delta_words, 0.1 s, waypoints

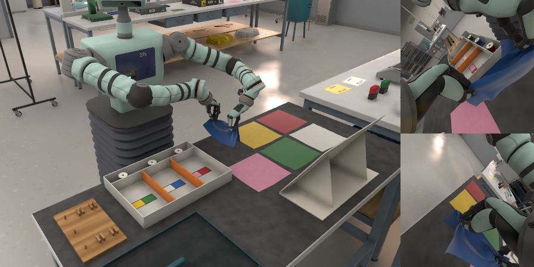R 55 707 1374, 1 100 1, 76 -2 64, 0, tips 13 38 103, 19 45 105, 4 40 103. L 140 707 1272, -1 100 -1, 76 2 64, 0, tips 12 -32 103, 17 -44 105, 3 -46 104. Base. Camera 856, 0 50 87, 100 0 0

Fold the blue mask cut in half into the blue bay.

R near 2 tipaway 0t502511495i498490496m499498499 L near 2 tipaway 0t502488495i500510496m500501499 B500501500
